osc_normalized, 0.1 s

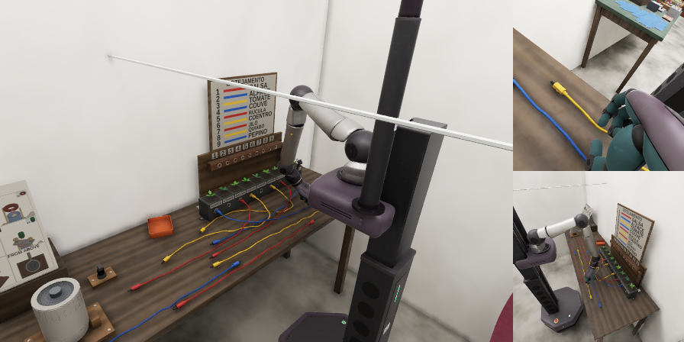R 385 -211 47, 8 -28 -96, -96 -28 0, 10, tips 17 29 106, 18 65 108, 6 44 74, -10 40 66, -22 40 59. Base. Camera -372 907 834, 65 -63 -43, -69 -72 3

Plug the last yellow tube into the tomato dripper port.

[-0.054, -0.112, -0.010, -0.005, -0.005, -0.088, 0.79, 0.000, 0.000, 0.000, 0.000, 0.000, 0.000, 0.000, 0.000, 0.000, 0.000, 0.000, 0.000, 0.000, 0.000, 0.000, 0.000, 0.000, 0.000]
